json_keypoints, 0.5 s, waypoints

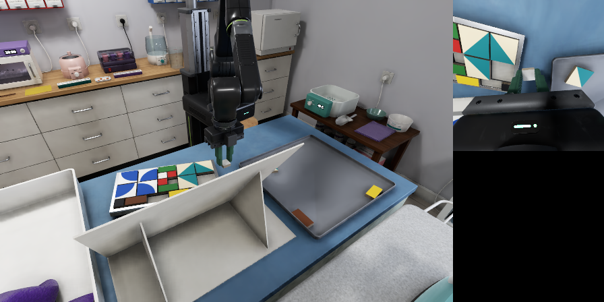R 470 -324 67, 0 0 -100, 13 99 0, 26. Base. Camera 944 -712 541, -62 52 -58, 64 77 1
{"arm": {"points": [469.1, -324.1, 186.5, 466.5, -346.7, 66.5, 472.5, -301.2, 66.6]}, "base": [0.0, 0.0, 0.000]}

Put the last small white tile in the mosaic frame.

{"arm": {"points": [419.5, -433.1, 183.0, 412.6, -450.3, 63.0, 425.4, -416.3, 62.9]}, "base": [0.2, 0.1, 0.000]}
